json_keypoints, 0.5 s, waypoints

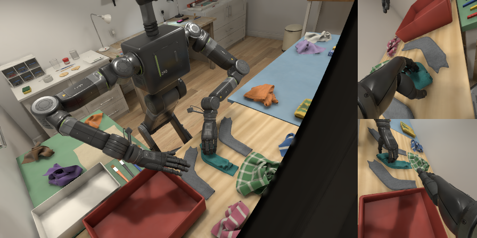R 370 -360 958, 4 4 -100, 64 77 5, 28, tips 56 104 74, 26 141 100, 4 153 102, -17 145 97, -40 123 85. L 336 -72 818, 5 -7 -100, -55 83 -8, 66, tips 15 -6 125, 21 -86 125, 4 -88 125, -13 -86 122, -28 -87 109. Base. Camera 843 -561 1619, -63 44 -64, 68 72 -17
{"right": {"points": [365.5, -364.4, 1078.0, 355.0, -378.4, 956.9, 385.8, -341.4, 959.6], "thumb": [55.9, 103.9, 74.4], "index": [26.1, 140.9, 100.3], "middle": [4.5, 153.2, 102.0], "ring": [-17.4, 144.5, 97.2], "little": [-39.9, 123.1, 84.8]}, "left": {"points": [330.4, -63.1, 937.6, 312.2, -35.9, 814.4, 359.7, -107.2, 821.6], "thumb": [14.9, -6.2, 124.6], "index": [21.2, -86.5, 125.4], "middle": [3.9, -87.8, 125.3], "ring": [-12.7, -85.7, 121.6], "little": [-27.8, -87.1, 109.4]}, "base": [0.0, 0.0, 0.000]}

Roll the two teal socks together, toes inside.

{"right": {"points": [365.5, -364.4, 1077.9, 354.9, -378.4, 956.8, 385.8, -341.4, 959.4], "thumb": [56.6, 103.5, 74.3], "index": [26.5, 143.8, 96.0], "middle": [4.4, 153.3, 101.9]}, "left": {"points": [326.0, -58.6, 937.3, 313.3, -39.6, 814.4, 351.9, -97.5, 821.4], "thumb": [14.9, -13.0, 124.6], "index": [21.2, -77.8, 125.4], "middle": [4.0, -78.1, 125.3], "ring": [-12.6, -79.0, 121.8], "little": [-27.7, -80.5, 109.0]}, "base": [0.2, -0.1, 0.000]}
